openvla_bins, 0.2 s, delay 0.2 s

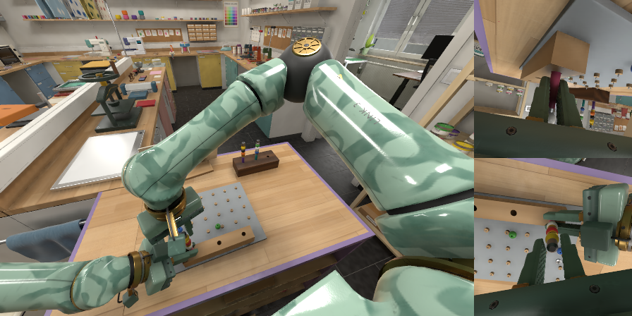R -130 184 381, -1 76 65, -76 41 -50, 21. L -129 260 448, 67 13 73, -57 -53 62, 10. Base. Head -25 41. Camera 552, 0 -76 -65

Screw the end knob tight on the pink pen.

128 128 128 128 64 73 48 128 128 128 128 128 128 1 128 128 128 128 128
